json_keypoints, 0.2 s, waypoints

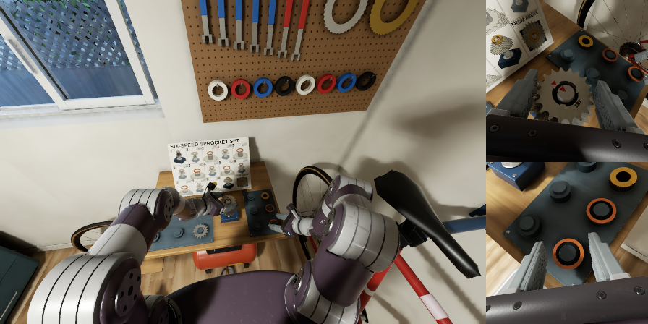R 389 -224 42, 53 52 -67, 70 -71 1, 56. L 484 -10 130, 45 -68 -57, -83 -55 0, 75. Base. Camera 23 -13 848, 69 -10 -71, -15 -99 0
{"right": {"points": [325.3, -285.5, 122.1, 362.6, -196.5, 41.3, 416.1, -251.0, 42.1]}, "left": {"points": [429.0, 72.4, 198.3, 444.0, -35.7, 129.6, 523.0, 16.5, 130.0]}, "base": [0.0, 0.0, 0.000]}

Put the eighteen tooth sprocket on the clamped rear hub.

{"right": {"points": [325.6, -283.6, 119.8, 362.9, -194.5, 38.9, 416.4, -249.1, 39.7]}, "left": {"points": [428.1, 72.3, 193.5, 445.7, -34.1, 124.7, 519.7, 14.9, 125.1]}}
